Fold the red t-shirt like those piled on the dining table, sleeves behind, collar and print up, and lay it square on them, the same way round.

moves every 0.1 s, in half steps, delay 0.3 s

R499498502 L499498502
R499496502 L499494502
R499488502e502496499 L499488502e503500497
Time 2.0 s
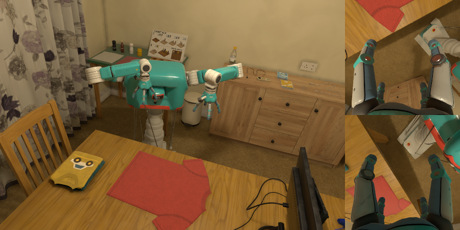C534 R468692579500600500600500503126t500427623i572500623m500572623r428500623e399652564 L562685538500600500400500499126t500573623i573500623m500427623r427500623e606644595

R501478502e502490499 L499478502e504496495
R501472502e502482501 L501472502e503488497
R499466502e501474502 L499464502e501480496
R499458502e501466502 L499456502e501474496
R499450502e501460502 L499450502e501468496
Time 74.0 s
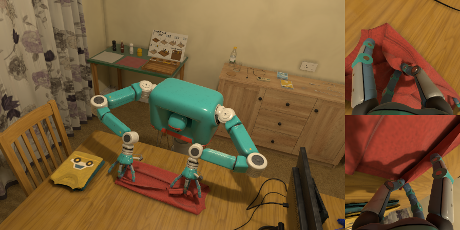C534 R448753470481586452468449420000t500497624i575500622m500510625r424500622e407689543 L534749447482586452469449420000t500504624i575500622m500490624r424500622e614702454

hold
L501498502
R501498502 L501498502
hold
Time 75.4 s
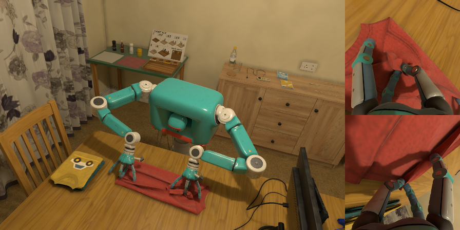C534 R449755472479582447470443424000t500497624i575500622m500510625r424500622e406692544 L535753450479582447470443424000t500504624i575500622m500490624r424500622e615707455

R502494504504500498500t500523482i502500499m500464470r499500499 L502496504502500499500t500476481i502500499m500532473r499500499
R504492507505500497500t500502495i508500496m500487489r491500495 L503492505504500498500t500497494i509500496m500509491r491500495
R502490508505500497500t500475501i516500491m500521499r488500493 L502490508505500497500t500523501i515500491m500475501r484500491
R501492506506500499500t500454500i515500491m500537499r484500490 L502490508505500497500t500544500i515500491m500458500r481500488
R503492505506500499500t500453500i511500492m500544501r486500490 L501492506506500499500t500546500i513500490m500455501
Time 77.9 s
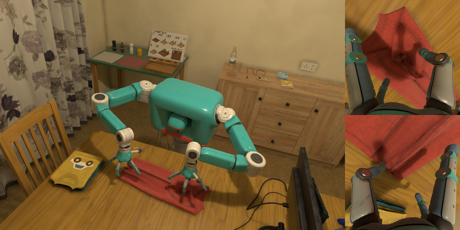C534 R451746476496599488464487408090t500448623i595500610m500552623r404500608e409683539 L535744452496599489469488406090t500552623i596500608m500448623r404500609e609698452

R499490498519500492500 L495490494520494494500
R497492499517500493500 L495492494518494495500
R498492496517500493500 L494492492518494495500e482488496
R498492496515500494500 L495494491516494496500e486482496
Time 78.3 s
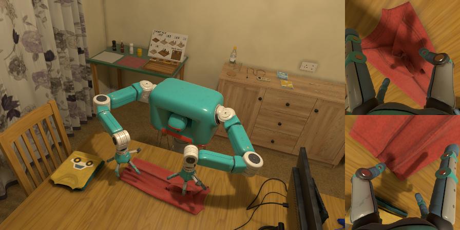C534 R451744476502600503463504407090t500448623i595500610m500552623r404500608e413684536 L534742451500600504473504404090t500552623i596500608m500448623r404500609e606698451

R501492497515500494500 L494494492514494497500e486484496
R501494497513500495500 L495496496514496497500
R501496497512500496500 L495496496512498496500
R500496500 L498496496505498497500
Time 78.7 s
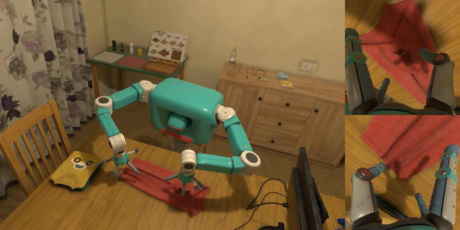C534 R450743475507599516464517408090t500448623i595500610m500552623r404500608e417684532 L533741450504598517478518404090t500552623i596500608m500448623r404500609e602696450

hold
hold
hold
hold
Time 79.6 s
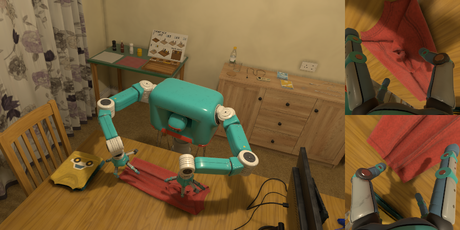C534 R450742475510597524464526410090t500448623i595500610m500552623r404500608e420685529 L532741448505597525481526405090t500552623i596500608m500448623r404500609e600695450

R521514527508506498500 L499522516508500498500
R518516526508506498500 L499524516508500498500
R517520525505504497500e493508508 L501522515
R515520524 L504520516
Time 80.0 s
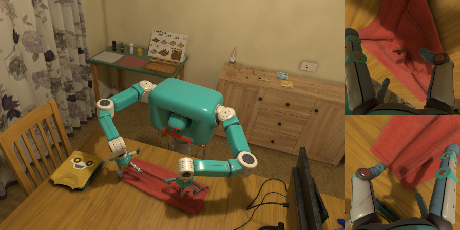C534 R454744480513595528462531413090t500448623i595500610m500552623r404500608e419687531 L532745451506595531481531407090t500552623i596500608m500448623r404500609e599698450

R508520520502502499500 L504516516
R507518517 L505514513
R506510515 L503508514
R508502516496500502500 L505502518
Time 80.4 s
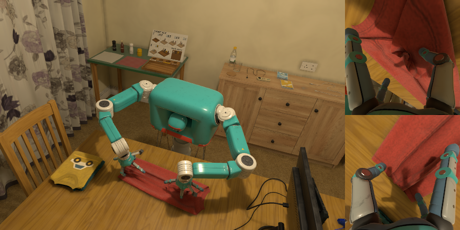C534 R458749485514594530460534415090t500448623i595500610m500552623r404500608e417689532 L532750454507594533481534408090t500552623i596500608m500448623r404500609e599701451

R508498516 L504498520498500501500
R507498517498500501500 L504496520
R507498517498500501500 L504498520
R508498516 L506498520497500499500
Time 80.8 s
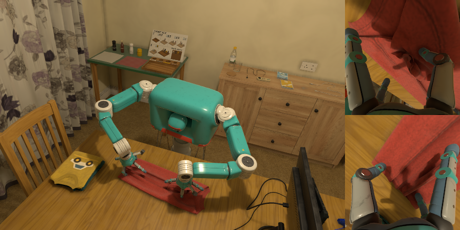C534 R459752488514594530459533415090t500448623i595500610m500552623r404500608e416690533 L533752457507594533481534408090t500552623i596500608m500448623r404500609e600702451

R508498516498500501500 L506498520
R508498516496500502500 L504498520498500501500
R508500516 L504498520
R507498517498500501500 L504496520498500501500
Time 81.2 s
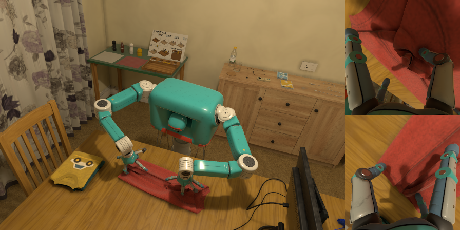C534 R460752491514595529459532414090t500448623i595500610m500552623r404500608e414690535 L534752461507595531481532407090t500552623i596500608m500448623r404500609e602703452

R506498515498500501500 L504498520
R507498514 L504498520
R508500516496500502500 L506498520498500501500
R508498516 L506498520
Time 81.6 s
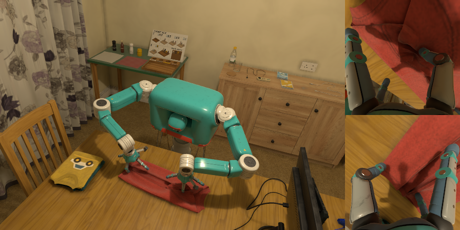C534 R462752494513595527459530414090t500448623i595500610m500552623r404500608e412690537 L534752466506595530481531407090t500552623i596500608m500448623r404500609e603703452

R507498517 L504498520497500499500
R507498517497500499500 L504498520
R507498517 L503498519
R508496516496500502500 L504498520498500501500
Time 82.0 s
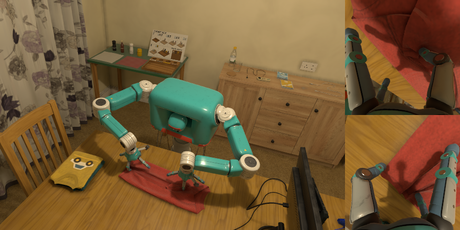C534 R463752497512596525458528413090t500448623i595500610m500552623r404500608e411690538 L535752470506595529481530407090t500552623i596500608m500448623r404500609e604703452

R507492512 L506498520
R502488508498500501500 L506498520498500501500
R499484507498500501500 L504498520
R500482509496500502500 L504498520
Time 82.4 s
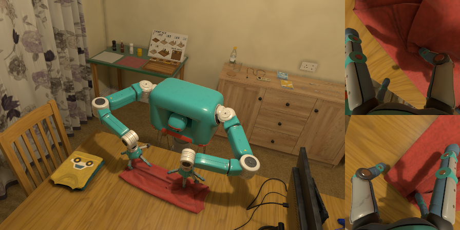C534 R465752500511597523458526413090t500448623i595500610m500552623r404500608e410690539 L536752474506596528481529406090t500552623i596500608m500448623r404500609e605704452

R502482508 L504498520498500501500
R502484508498500501500 L504498520
R499484507498500501500 L504500520497500499500
R500484509496500502500 L504500520
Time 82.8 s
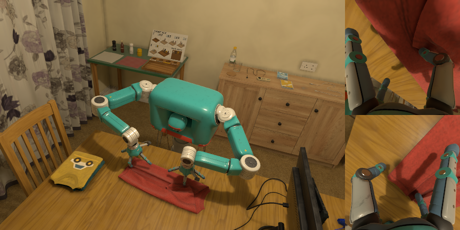C534 R465749502510597521458524412090t500448623i595500610m500552623r404500608e409688540 L537753477505596527481528406090t500552623i596500608m500448623r404500609e605704452

R502484508496500502500 L504498520
R500482509 L505496518498500501500
R490478512496500502500 L505490513496502502500
R480476517495500503500 L502484508496504502500
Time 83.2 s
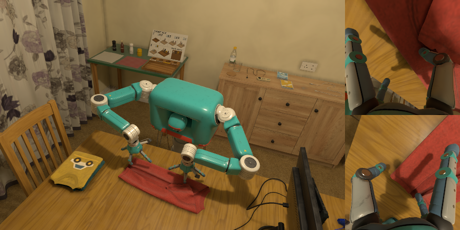C534 R465747503509598519458522412090t500448623i595500610m500552623r404500608e408686541 L537753482506596526481527405090t500552623i596500608m500448623r404500609e605705453

R471470522495500503500e477470533 L499476507496504500500
R467466527495500503500e475470538 L499474507496506500500
R463462528495500503500 L501472506494506501500
R461462529493500504500 L502472508494506501500
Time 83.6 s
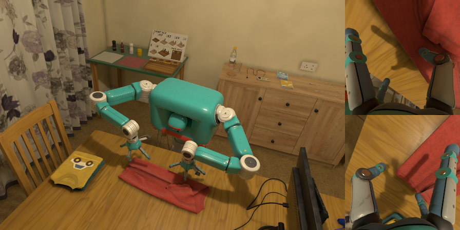C534 R462743506508598517458518411090t500448623i595500610m500552623r404500608e405684544 L538751484505597524479524405090t500552623i596500608m500448623r404500609e605704452

R463462528492500502500 L502470508495506503500
R465464528493500504500 L500472509496504502500
R469468523495500503500 L501476506496504500500
R476474519496500502500 L500480504496504500500
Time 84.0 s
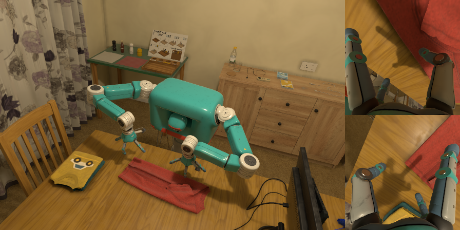C534 R454735512505599511457513411090t500448623i595500610m500552623r404500608e400678554 L538745485505598519475520405090t500552623i596500608m500448623r404500609e603701451

R487484514 L500488504
R496492505
hold
hold
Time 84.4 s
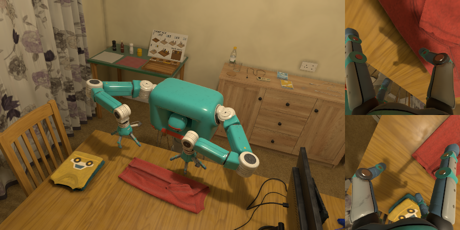C534 R447729516504600508457509410090t500448623i595500610m500552623r404500608e396673563 L538741486505599516472517405090t500552623i596500608m500448623r404500609e602698451

R501498502 B500500499
B496500490
B490500473
R501496506 B484500455
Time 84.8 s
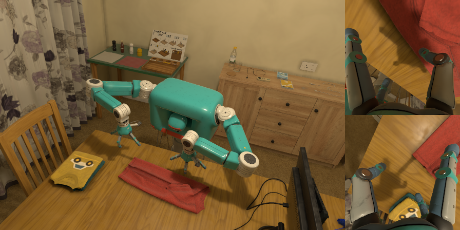C534 R447729516504600508457509410090t500448623i595500610m500552623r404500608e395673564 L538741486505599516472517406090t500552623i596500608m500448623r404500609e601698451

L500494504 B481499444
R499498503 B480498441
B483496444
B488494456
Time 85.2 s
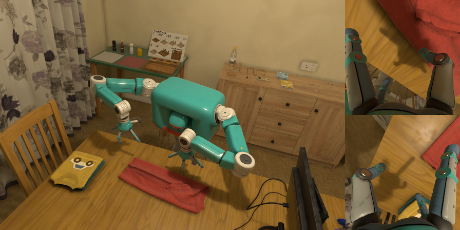C534 R446729528504600508450509414090t500448623i595500610m500552623r404500608e398673576 L534741490506599516465517408090t500552623i596500608m500448623r404500609e596698450

B495493473
R500498497
R500498497 L502498499
hold
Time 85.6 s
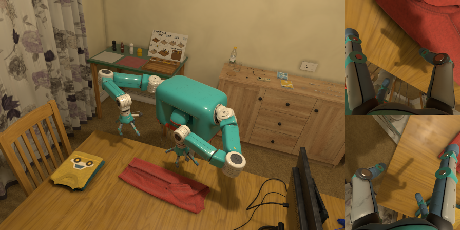C534 R446729543505600507441509420090t500448623i595500610m500552623r404500608e404673598 L529741496508599515455517413090t500552623i596500608m500448623r404500609e585698448

R504496502
hold
hold
hold
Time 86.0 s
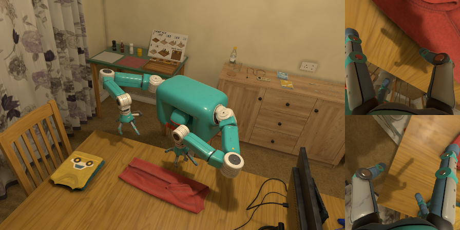C534 R446729544505600507439509421090t500448623i595500610m500552623r404500608e405673601 L528741496508599515453517413090t500552623i596500608m500448623r404500609e583698448

hold
hold
B500500500 E502497
E511481
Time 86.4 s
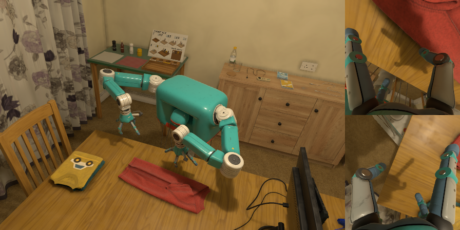C534 R446729544505600507439509421090t500448623i595500610m500552623r404500608e405673602 L528741496508599515453517413090t500552623i596500608m500448623r404500609e583698448

E524458
E532443
E529449
hold
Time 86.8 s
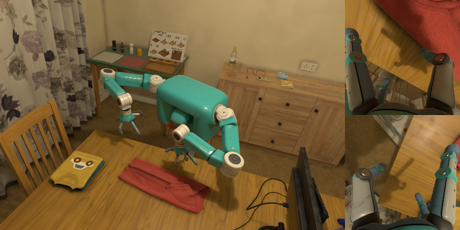C534 R447729545505600507439509421090t500448623i595500610m500552623r404500608e406673603 L529741497508599515453517413090t500552623i596500608m500448623r404500609e583698448

hold
hold
hold
hold
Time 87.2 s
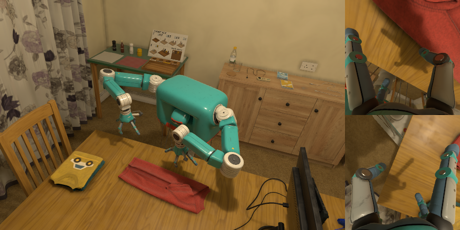C534 R446729545505600507439509421090t500448623i595500610m500552623r404500608e405673602 L528741496508599515453517414090t500552623i596500608m500448623r404500609e583698448

hold
hold
R502498496500492500500t500508500m500491500 L490492492498504501500t500490500m500510500
R505498492498482501500t500511500m500488500 L478488483497510502500t500487500m500513500
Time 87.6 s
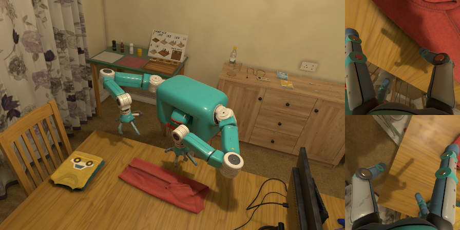C534 R446729544506600507439509421090t500448623i595500610m500552623r404500608e405673602 L528741496509598515453517414090t500552623i596500608m500448623r404500609e583698448

R504498491497478499500t500510500m500488500 L470486479497514502500t500488500m500513500
R505498492497476499500t500507500m500488500 L467486478498516504500t500490500m500512500
R505498490498474501500t500510500m500488500 L465484477498516504500t500489500m500512500
R507498489498472501500t500511500m500488500 L464484476496516505500t500489500m500512500
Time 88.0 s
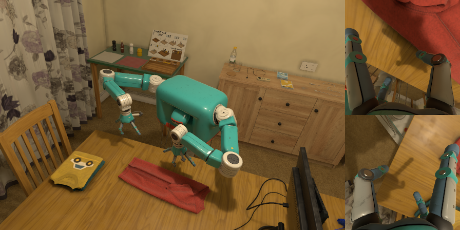C534 R446729543505600507446508416074t500456623i595500610m500544623r404500608e405673601 L525740493508599513449516416072t500542623i596500608m500457623r404500609e581697448

R508500486497470499500t500512500m500488500 L461486475495518503500t500491500e477478500
R508502486497468499500t500505500m500495500 L458486474495520503500t500493498i498500501m500510497r501500501e472464501
R509502485498468501500t500505500m500495500 L456486475496520505500t500498500i500500499m500502500r499500500e473470503
R510500482498466501500t500503499i501500499m500496499 L455488476494520506500t500495498i500500501m500507498r500500501
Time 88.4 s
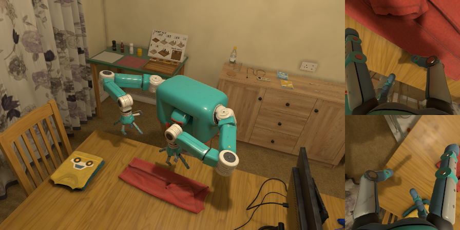C534 R447729541504600506463507407050t500467623i595500610m500531623r404500608e406674598 L517737488507599510438512422047t500530623i596500608m500470623r404500609e577695448

R510500482496466500500t500509497i499500500m500487495r502500502 L455490481494522506500t500487495i499500502m500518493r504500504
R510504482496464500500t500503499i501500499m500496499r501500500 L454492484495522503500t500499500i501500500m500501500r501500500
R512504481497464499500t500507498i500500499m500491497r502500502 L454494486496524505500t500493498i498500502m500510497r501500501
R512504478497462499500t500498502i502500498m500506503r499500499 L455498488498524504500t500507504i501500499m500491505r498500498
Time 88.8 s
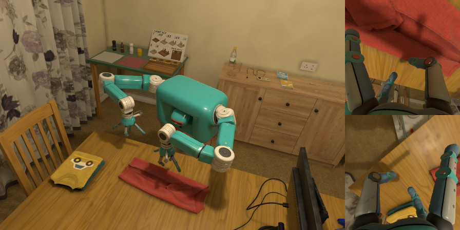C534 R449730537502600505487506401038t500474623i595500610m500525623r404500608e407676593 L507735482505600506427508432034t500524622i596500609m500476621r404500609e571690449

R512504478496462500500i503500497r497500497 L455498488499524503500
R512506478496462500500r497500497 L456498490499524503500
R513506475497462499500 L459500490499524503500r498500498
R515506474498462501500t500499500m500501500r497500497 L459500490499526503500m500498500
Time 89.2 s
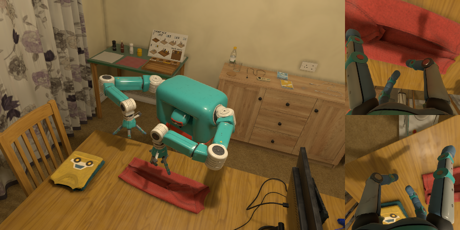C534 R451732532501600503515503401028t500478622i592500612m500520622r406500611e408678589 L497735479504600503416505446025t500520622i595500610m500482621r404500609e563689451

R513506475497462502500e510504475 L457500491498526501500
R513506475496462500500i504500496e511500476 L457500491498524501500
R516506476497462499500 L458502493499524503500
R515506474500462500500 L458502493498524504500
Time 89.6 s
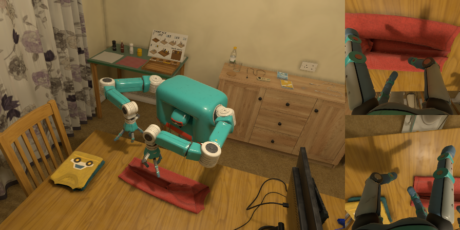C534 R454734526500600502542501409035t500476623i592500612m500524623r406500610e410680583 L488735477503600502407503463035t500525623i596500608m500476623r406500610e556689454

R516510473500462500500 L459504495499524503500
R515510472500464500500 L458502498499524503500
R518512472500464500500 L458504498499522503500
R518512472498466501500 L458504498499522503500
